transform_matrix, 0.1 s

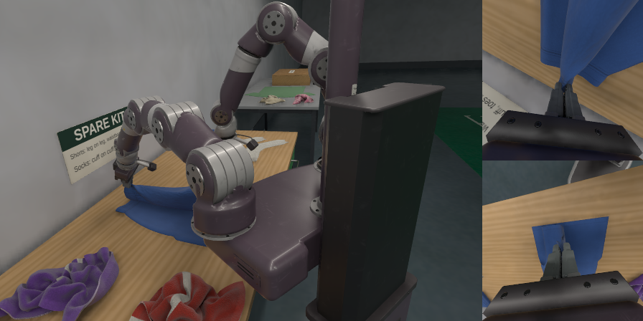R 352 -31 981, 9 -10 -99, -60 79 -14, 7. L 729 184 899, 55 -5 -83, -55 73 -40, 8. Base. Camera -380 472 1401, 74 -56 -38, -62 -79 -5
right matrix: -0.792 -0.604 0.090 0.352 -0.610 0.785 -0.103 -0.031 -0.008 -0.136 -0.991 0.981; gripper: 0.007
left matrix: -0.627 -0.553 0.548 0.729 -0.684 0.728 -0.047 0.184 -0.373 -0.404 -0.835 0.899; gripper: 0.008
base: 0.000 0.000 0.000

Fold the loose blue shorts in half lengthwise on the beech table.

right matrix: -0.792 -0.607 0.071 0.367 -0.611 0.787 -0.087 -0.049 -0.003 -0.112 -0.994 1.004
left matrix: -0.618 -0.557 0.555 0.733 -0.685 0.728 -0.032 0.177 -0.386 -0.400 -0.831 0.909; gripper: 0.004
